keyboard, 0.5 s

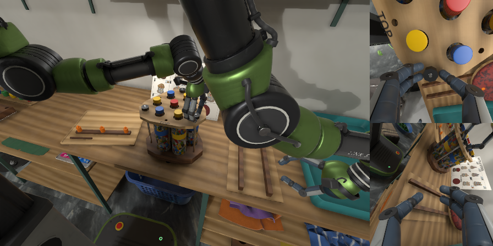R 302 426 290, -62 54 58, -3 -75 66, 32, tips 0 -25 145, 12 24 147, -12 24 147. L 40 366 486, 0 100 -1, 56 1 83, 29, tips 0 23 144, 12 -23 146, -12 -23 146. Base. Camera 604, 0 64 77, 100 0 0

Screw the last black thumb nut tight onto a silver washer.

R> x1 L> a1 w1 q53 x3 thumb 0 -3 0 index 0 3 0 middle 0 3 0
